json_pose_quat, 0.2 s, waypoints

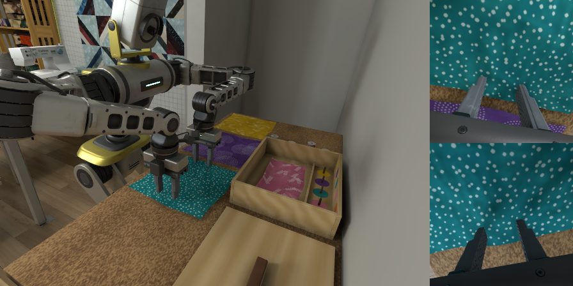R 295 -204 826, 0 0 -100, 100 -6 0, 44. L 309 -7 825, 0 0 -100, -100 7 0, 44. Base. Camera 610 -636 1241, -34 83 -44, 91 40 5
{"right": {"position": [0.295, -0.204, 0.826], "rotation": [0.002, -0.729, -0.684, 0.000], "gripper": 0.044}, "left": {"position": [0.309, -0.007, 0.825], "rotation": [0.001, -0.682, 0.732, 0.001], "gripper": 0.044}, "base": [0.000, 0.000, 0.000]}

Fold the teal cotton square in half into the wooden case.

{"right": {"position": [0.295, -0.203, 0.818], "rotation": [-0.004, -0.727, -0.686, -0.005]}, "left": {"position": [0.307, -0.007, 0.815], "rotation": [0.002, -0.687, 0.726, 0.002]}}
